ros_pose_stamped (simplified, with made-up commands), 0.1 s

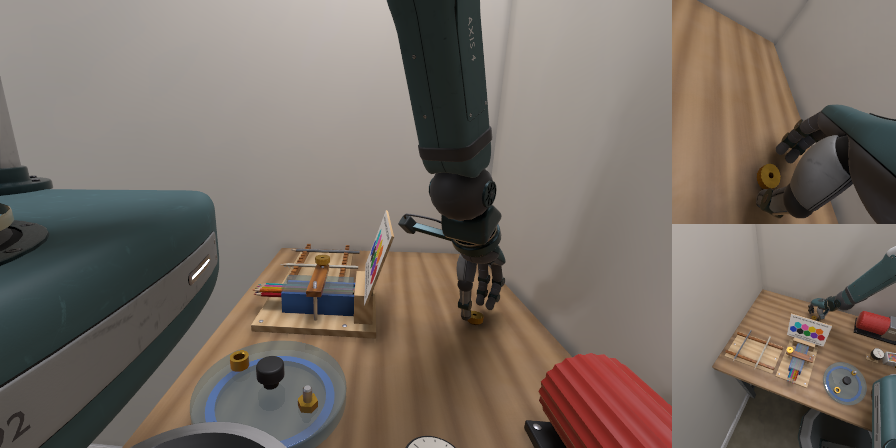R 466 417 912, 0 0 -100, 72 69 0, 46, tips 15 17 124, 21 77 125, 4 77 125. Base. Camera 256 -100 1184, -4 97 -25, 100 5 0
pose: {position: {x: 0.4662, y: 0.4171, z: 0.9121}, orientation: {x: -0.391, y: -0.920, z: -0.002, w: 0.001}}
gripper: {position: 0.0456}
thumb: {thumb_x: 0.0148, thumb_y: 0.0166, thumb_z: 0.1244}
index: {index_x: 0.0214, index_y: 0.0772, index_z: 0.1255}
middle: {middle_x: 0.0041, middle_y: 0.0771, middle_z: 0.1254}
base: {forward: 0.0000, left: 0.0000, turn_left: 0.000}

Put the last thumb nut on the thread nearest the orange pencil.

pose: {position: {x: 0.4657, y: 0.4165, z: 0.9000}, orientation: {x: -0.391, y: -0.920, z: -0.002, w: 0.001}}
gripper: {position: 0.0459}
thumb: {thumb_x: 0.0148, thumb_y: 0.0163, thumb_z: 0.1244}
index: {index_x: 0.0214, index_y: 0.0773, index_z: 0.1255}
middle: {middle_x: 0.0041, middle_y: 0.0772, middle_z: 0.1254}
base: {forward: -0.0001, left: 0.0000, turn_left: 0.000}
